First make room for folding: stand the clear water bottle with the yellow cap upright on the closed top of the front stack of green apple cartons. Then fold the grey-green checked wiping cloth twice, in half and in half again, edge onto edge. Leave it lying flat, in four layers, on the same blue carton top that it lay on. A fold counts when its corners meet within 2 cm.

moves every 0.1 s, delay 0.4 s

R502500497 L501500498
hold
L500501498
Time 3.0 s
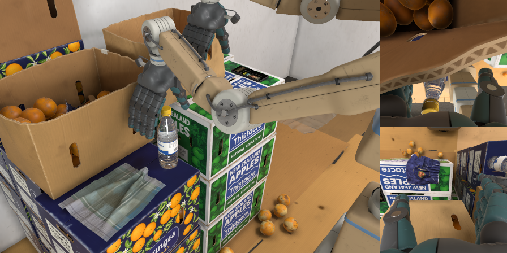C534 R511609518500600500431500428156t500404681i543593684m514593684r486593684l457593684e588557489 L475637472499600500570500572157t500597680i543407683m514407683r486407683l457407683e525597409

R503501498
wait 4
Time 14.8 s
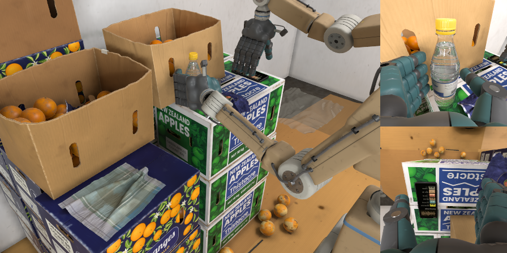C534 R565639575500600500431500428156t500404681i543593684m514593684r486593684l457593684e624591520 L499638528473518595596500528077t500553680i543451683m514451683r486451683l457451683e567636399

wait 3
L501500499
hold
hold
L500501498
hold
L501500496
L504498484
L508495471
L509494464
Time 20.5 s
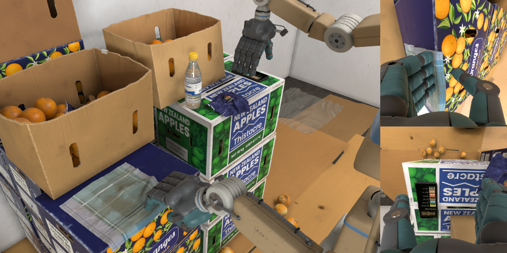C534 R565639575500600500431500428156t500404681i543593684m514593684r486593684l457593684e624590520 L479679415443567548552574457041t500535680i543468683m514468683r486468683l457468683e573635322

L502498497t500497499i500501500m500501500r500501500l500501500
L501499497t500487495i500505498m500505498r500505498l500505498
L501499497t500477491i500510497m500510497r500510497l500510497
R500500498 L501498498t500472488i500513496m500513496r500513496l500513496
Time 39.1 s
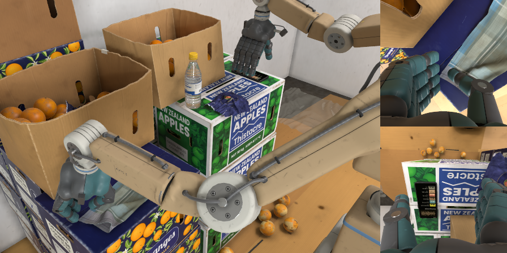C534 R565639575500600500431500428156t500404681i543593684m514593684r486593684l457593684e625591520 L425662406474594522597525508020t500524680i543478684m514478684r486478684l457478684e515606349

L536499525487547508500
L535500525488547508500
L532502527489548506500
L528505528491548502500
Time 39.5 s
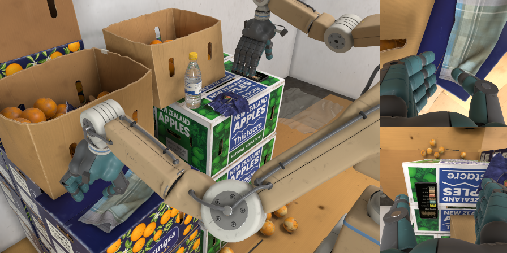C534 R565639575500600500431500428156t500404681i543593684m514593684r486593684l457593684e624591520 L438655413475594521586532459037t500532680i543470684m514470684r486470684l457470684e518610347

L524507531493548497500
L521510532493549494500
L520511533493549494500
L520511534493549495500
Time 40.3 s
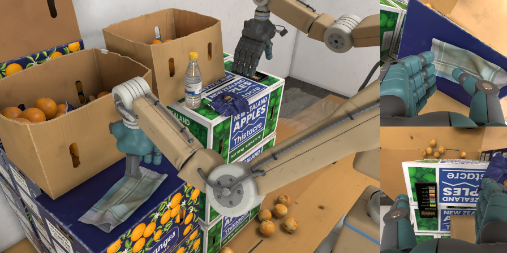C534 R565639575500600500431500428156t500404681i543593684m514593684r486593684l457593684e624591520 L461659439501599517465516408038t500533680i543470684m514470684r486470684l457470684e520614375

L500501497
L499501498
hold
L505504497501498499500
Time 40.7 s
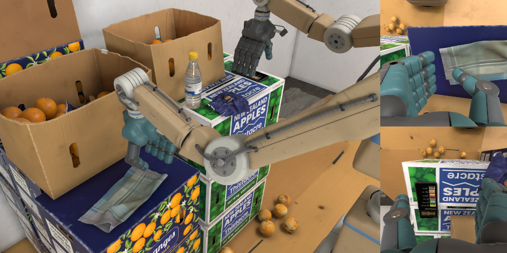C534 R565639575500600500431500428156t500404681i543593684m514593684r486593684l457593684e625591520 L466661447509599510436513424038t500533680i543470684m514470684r486470684l457470684e520612384

L514510493502495499500
L518515492502494499500
L515516493502495499500
L509515496501497499500
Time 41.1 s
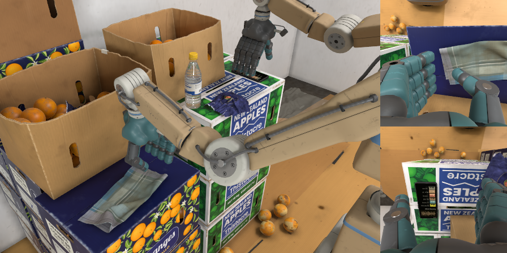C534 R565639575500600500431500428156t500404681i543593684m514593684r486593684l457593684e625591520 L466661447509599510437514424038t500533680i543470684m514470684r486470684l457470684e520612383

L504513497
L503509498
L507505497
L509502497
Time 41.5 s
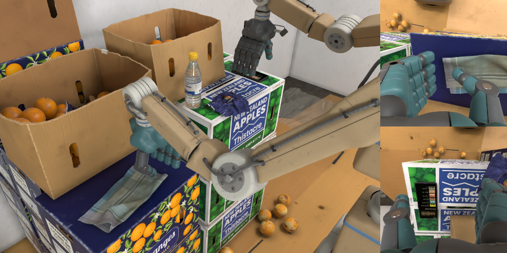C534 R565639575500600500431500428156t500404681i543593684m514593684r486593684l457593684e624591520 L472667444509599513443516419038t500533680i543470684m514470684r486470684l457470684e525619378

L510501497
L510501497
L510501497
L507501498
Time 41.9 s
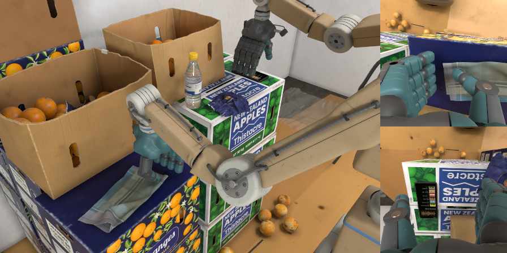C534 R565639575500600500431500428156t500404681i543593684m514593684r486593684l457593684e624591520 L475670444510599513444517419038t500533680i543470684m514470684r486470684l457470684e527621377

hold
L501501498
hold
hold
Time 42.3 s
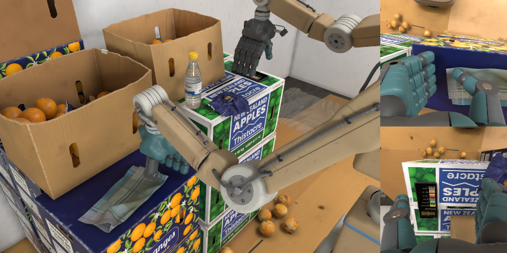C534 R565639575500600500431500428156t500404681i543593684m514593684r486593684l457593684e624591520 L479670443509599514443516419038t500533680i543470684m514470684r486470684l457470684e529623375

hold
L493495501
L486491503
L477493505
L473499506
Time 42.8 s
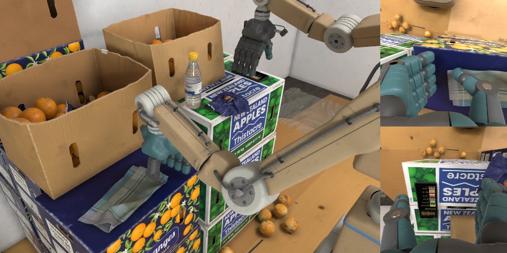C534 R565639575500600500431500428156t500404681i543593684m514593684r486593684l457593684e624591520 L479670443510599513443517419038t500533680i543470684m514470684r486470684l457470684e529623375

L472502506
L476504505
L485507502
L495508500
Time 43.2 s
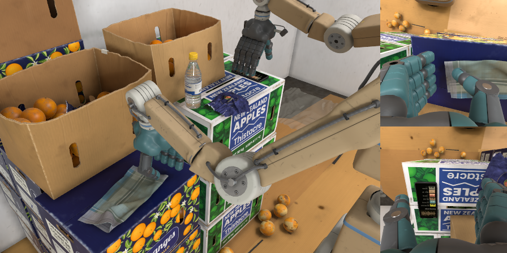C534 R565639575500600500431500428156t500404681i543593684m514593684r486593684l457593684e624591520 L470667446510599513444517419038t500533680i543470684m514470684r486470684l457470684e524617380

L504507498
L508503497501499500500
L509501497
L508501498
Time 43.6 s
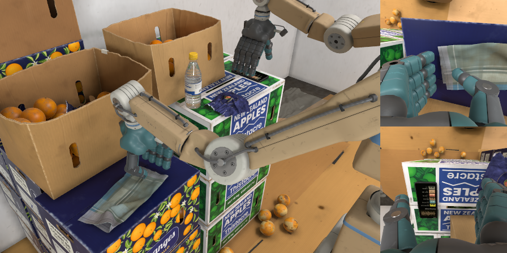C534 R565639575500600500431500428156t500404681i543593684m514593684r486593684l457593684e625591520 L463670447510599513444517419038t500533680i543470684m514470684r486470684l457470684e520612385

L506501498
hold
hold
L500501499
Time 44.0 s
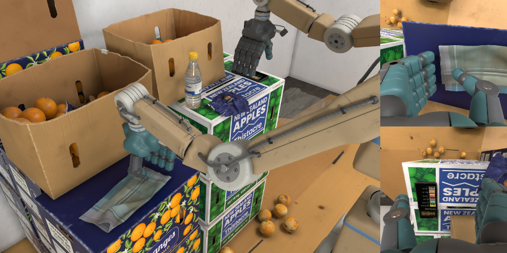C534 R565639575500600500431500428156t500404681i543593684m514593684r486593684l457593684e624591520 L467670447510599514444517419038t500533680i543470684m514470684r486470684l457470684e522615382

L501501500
L506502503500501500500
L512502508
L517502511500502500500t500501501
L519502512500503500500
L520502512
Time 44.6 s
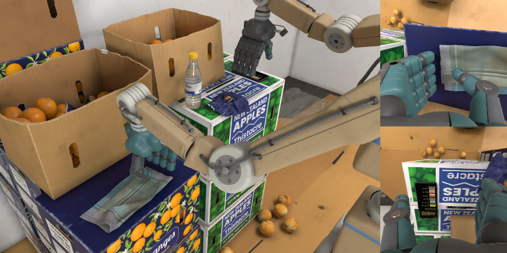C534 R565639575500600500431500428156t500404681i543593684m514593684r486593684l457593684e624591520 L468670447510599514444517419038t500533680i543470684m514470684r486470684l457470684e523615382

L521502512501502499500t500501500
L521502512501503499500
L518501512501503500500
L507495512
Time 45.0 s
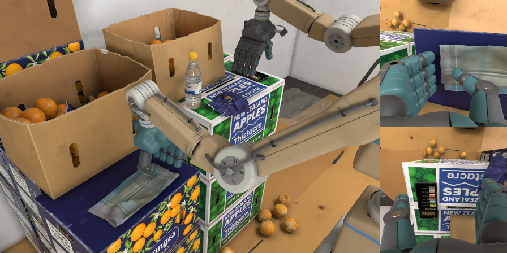C534 R565639575500600500431500428156t500404681i543593684m514593684r486593684l457593684e624591520 L475670452510599513441516421039t500534681i543470684m514470684r486470684l457470684e527619386

L494489511502501500500
L482490516505500501500t500499500
L475498520507499502500
L471501523508499503500
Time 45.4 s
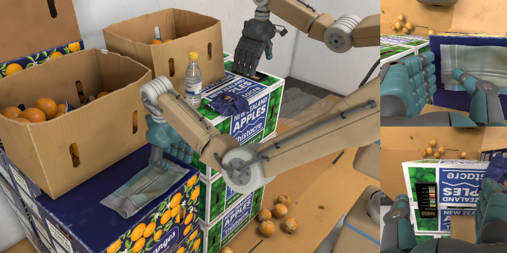C534 R565639575500600500431500428156t500404681i543593684m514593684r486593684l457593684e624591520 L482670458510599513439517423039t500534681i543470684m514470684r486470684l457470684e531621389

L473501522508500503500
L483500513
hold
hold
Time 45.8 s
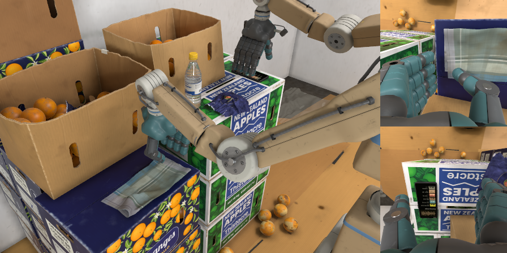C534 R565639575500600500431500428156t500404681i543593684m514593684r486593684l457593684e624591520 L474667466509598520438521424039t500534681i543470684m514470684r486470684l457470684e525613394

L500501498501499501500
hold
hold
L501504498
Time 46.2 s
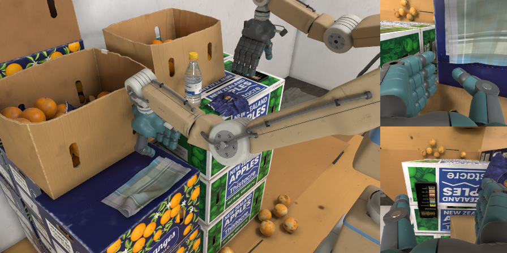C534 R565639575500600500431500428156t500404681i543593684m514593684r486593684l457593684e625591520 L468667471507597525438524425038t500534681i543470684m514470684r486470684l457470684e523610396

L501508498
L501510498
L501509498
L504506497
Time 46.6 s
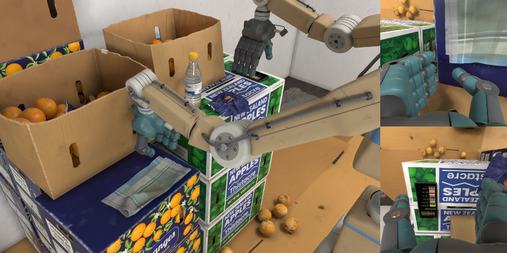C534 R565639575500600500431500428156t500404681i543593684m514593684r486593684l457593684e624591520 L468667471506596526438524425038t500534681i543470684m514470684r486470684l457470684e524611396

L507505496
L509505495t500501500
L510505495
L510505496
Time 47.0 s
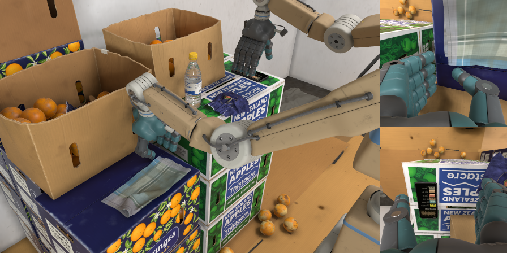C534 R565639575500600500431500428156t500404681i543593684m514593684r486593684l457593684e624591520 L468670471505596526438523425037t500533680i543470684m514470684r486470684l457470684e524611396

L510505496t500502501
L510505496
L510505496t500503501
hold
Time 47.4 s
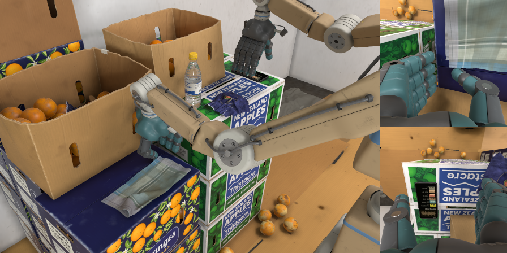C534 R565639575500600500431500428156t500404681i543593684m514593684r486593684l457593684e624591520 L471670470505596526438523425037t500532680i543470684m514470684r486470684l457470684e527615394

L504505497
Lt500503501
hold
L503505497
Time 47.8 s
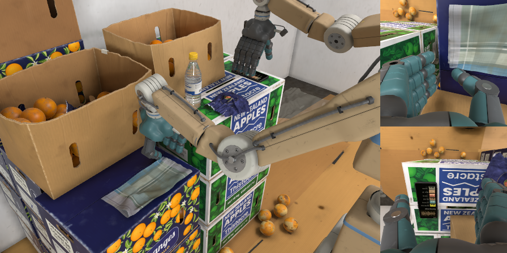C534 R565639575500600500431500428156t500404681i543593684m514593684r486593684l457593684e624591520 L474670470505597526438523425037t500532680i543470684m514470684r486470684l457470684e528617393

L505503496t500504501
L506501496
L505493496500500499500
L505487495499500499500t500503501
L511489488495501499500t500500501
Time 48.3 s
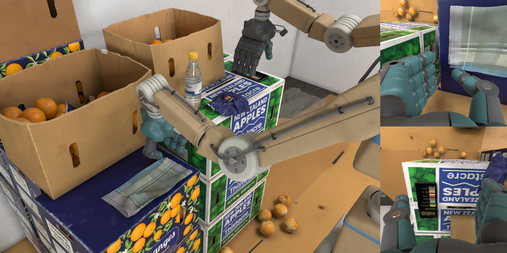C534 R565639575500600500431500428156t500404681i543593684m514593684r486593684l457593684e624591520 L475670470505597526438523425037t500533680i543470684m514470684r486470684l457470684e529617392

L520498480492501498500t500498500
L526502476491501498500
L524502477491502498500t500498499
L515502485494501498500
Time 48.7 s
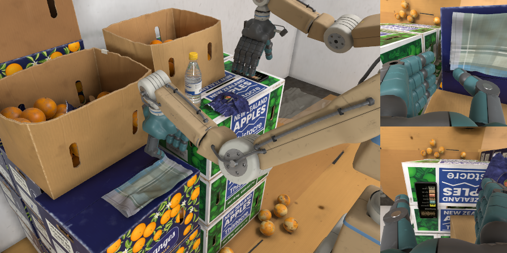C534 R565639575500600500431500428156t500404681i543593684m514593684r486593684l457593684e624591520 L478666467506597522438521425040t500536681i543470684m514470684r486470684l457470684e529618391

L506502494497500499500
hold
hold
L487500505503500500500
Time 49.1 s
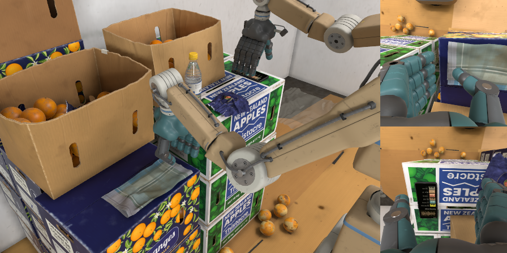C534 R565639575500600500431500428156t500404681i543593684m514593684r486593684l457593684e624591520 L487666459508599512437514424038t500534681i543470684m514470684r486470684l457470684e534623390

L475500511506499501500
L469500514508499501500
L470501513508499501500
L471501513508499502500
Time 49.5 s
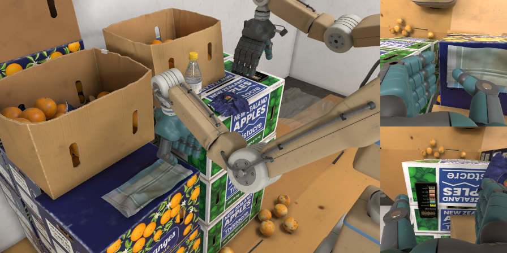C534 R565639575500600500431500428156t500404681i543593684m514593684r486593684l457593684e624591520 L485666460509599512437515424038t500533680i543470684m514470684r486470684l457470684e533622390

L475503511507499502500
L485507506
L495510501
L502508497501500501500
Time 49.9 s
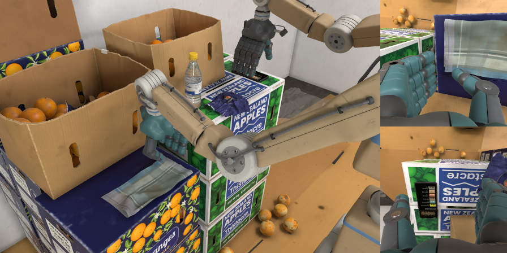C534 R565639575500600500431500428156t500404681i543593684m514593684r486593684l457593684e624591520 L472667466507597522438522425038t500533680i543470684m514470684r486470684l457470684e526615392

L505504494
L507501493
L507501493
L507501493
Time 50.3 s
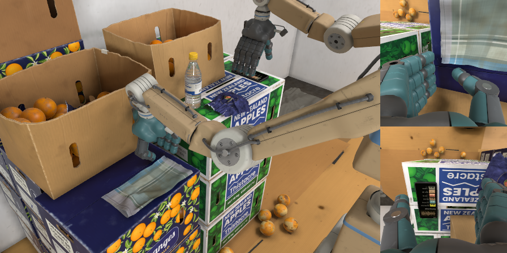C534 R565639575500600500431500428156t500404681i543593684m514593684r486593684l457593684e625591520 L469670468506597525438524425038t500533680i543470684m514470684r486470684l457470684e525613393

L507501493
L507501493
L507500493
L504494495
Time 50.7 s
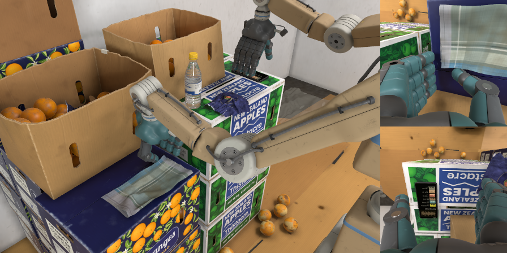C534 R565639575500600500431500428156t500404681i543593684m514593684r486593684l457593684e624591520 L472670466506596526438524425038t500533680i543470684m514470684r486470684l457470684e527617390

L503489496
L512490494496500499500
L524495489492501498500
L532499487490502498500
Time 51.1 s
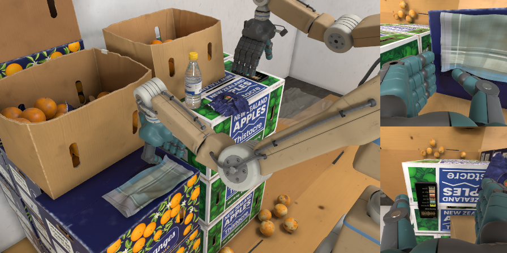C534 R565639575500600500431500428156t500404681i543593684m514593684r486593684l457593684e624591520 L474669463506596526438524425038t500533680i543470684m514470684r486470684l457470684e528619387

L532502487490502498500
L521503491493501499500
hold
L501501498499500499500
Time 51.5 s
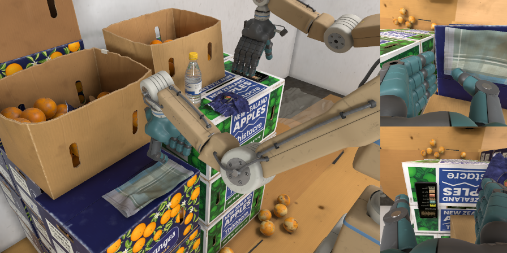C534 R565639575500600500431500428156t500404681i543593684m514593684r486593684l457593684e624591520 L483666460508598517437518424038t500533680i543470684m514470684r486470684l457470684e531622388

hold
L499501498
L494505493500499500500
L489509489
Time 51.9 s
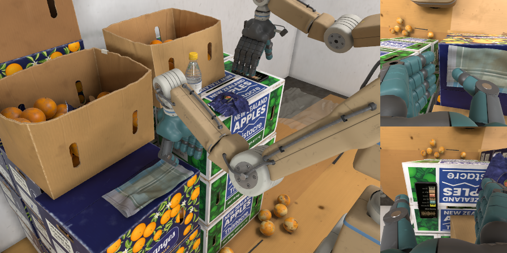C534 R565639575500600500431500428156t500404681i543593684m514593684r486593684l457593684e624591520 L488666458508599511437514424038t500533680i543470684m514470684r486470684l457470684e534624389

L492512491500499500500
L497511498
L504508511499500501500
L508504523497501503500
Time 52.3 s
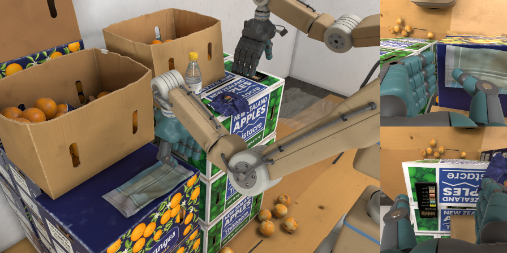C534 R565639575500600500431500428156t500404681i543593684m514593684r486593684l457593684e624591520 L486668456509599510437513423038t500533680i543470684m514470684r486470684l457470684e533623387

L512506524491501508500
L513510518484500514500
L513512513480500517500
L512513511479501517500
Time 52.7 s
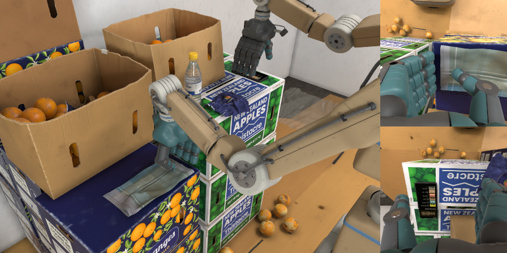C534 R565639575500600500431500428156t500404681i543593684m514593684r486593684l457593684e624591520 L486671460507599508437511423038t500533680i543470684m514470684r486470684l457470684e535623392

L511513509479501517500t500500501
L510513508480500517500
L508511506483500515500
L507509505486501513500t500497500
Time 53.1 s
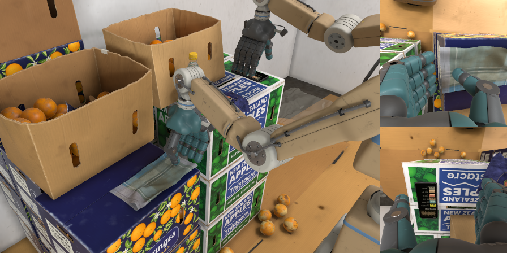C534 R565639575500600500431500428156t500404681i543593684m514593684r486593684l457593684e624591520 L490674466485597480439475425039t500535680i543470684m514470684r486470684l457470684e547621411

L506508503488501511500t500496500
L503501500493501507500t500495499
L500494496498501502500t500494499
L495493491
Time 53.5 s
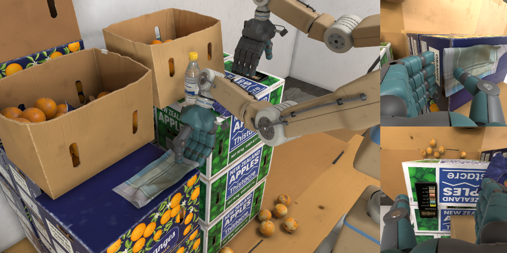C534 R565639575500600500431500428156t500404681i543593684m514593684r486593684l457593684e624591520 L493678469464582455448443436042t500537681i543470684m514470684r486470684l457470684e555613425

L492496487i500502500m500502500r500502500l500502500
L494499489t500493500i500508500m500508500r500508500l500508500
L498498495t500488500i500513500m500513500r500513500l500513500
L501497499t500491500i500508500m500508500r500508500l500508500
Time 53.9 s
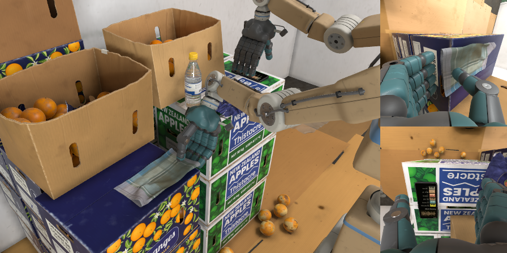C534 R565639575500600500431500428156t500404681i543593684m514593684r486593684l457593684e624591520 L492677469459576450451436441037t500533681i543470684m514470684r486470684l457470684e556611428

L501497499t500493498i500503499m500503499r500503499l500503499
L501497499t500499500i500502500m500502500r500502500l500502500
L501497498t500498500
L502497499t500488495i500506498m500506498r500506498l500506498
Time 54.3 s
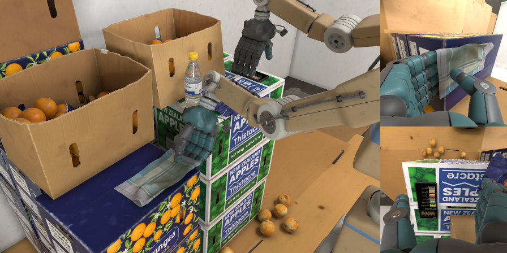C534 R565639575500600500431500428156t500404681i543593684m514593684r486593684l457593684e624591520 L491676467459577450451436441020t500525681i543480684m514480684r486480684l457480684e555613426

L502498499t500478490i500510496m500510496r500510496l500510496
L501498499t500473487i500512495m500512495r500512495l500512495
Lt500479490i500509497m500509497r500509497l500509497
L500493497501500499500t500487494i500506498m500506498r500506498l500506498
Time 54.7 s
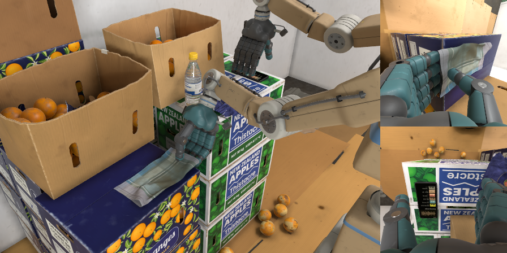C534 R565639575500600500431500428156t500404681i543593684m514593684r486593684l457593684e624591520 L491675467459577450451436441014t500521680i543482683m514482683r486482683l457482683e556613426

L499485496502500498500
L497478494504500497500t500487494i500507498m500507498r500507498l500507498
L495477491505500496500
L496483492504499497500
